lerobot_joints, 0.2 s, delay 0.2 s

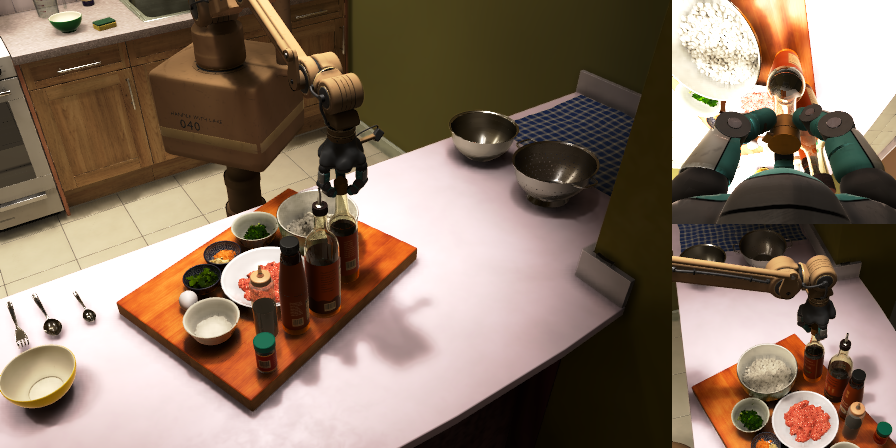R joints -50 67 109 0 90 23, 516 579 316, 0 0 -100, 89 46 0, 24, tips 0 -20 119, 18 11 119, -23 13 119. Torso joints 408. Camera 1573 996 1081, -73 -30 -61, -37 93 -2
{"j1.pos": -50.0, "j2.pos": 67.5, "j3.pos": 108.9, "j4.pos": -0.1, "j5.pos": 89.7, "j6.pos": 22.5, "grip.pos": 18, "thumb_x.pos": 0.0, "thumb_y.pos": -19.9, "thumb_z.pos": 119.2, "index_x.pos": 18.4, "index_y.pos": 10.6, "index_z.pos": 118.9, "middle_x.pos": -23.1, "middle_y.pos": 13.3, "middle_z.pos": 119.5, "t1.pos": 407.9}

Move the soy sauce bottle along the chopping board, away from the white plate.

{"j1.pos": -51.4, "j2.pos": 67.6, "j3.pos": 108.1, "j4.pos": -0.1, "j5.pos": 89.9, "j6.pos": 6.4, "grip.pos": 7, "thumb_x.pos": -1.0, "thumb_y.pos": -5.4, "thumb_z.pos": 109.4, "index_x.pos": 0.4, "index_y.pos": 1.6, "index_z.pos": 102.9, "middle_x.pos": -3.1, "middle_y.pos": 0.3, "middle_z.pos": 103.0, "t1.pos": 408.0}
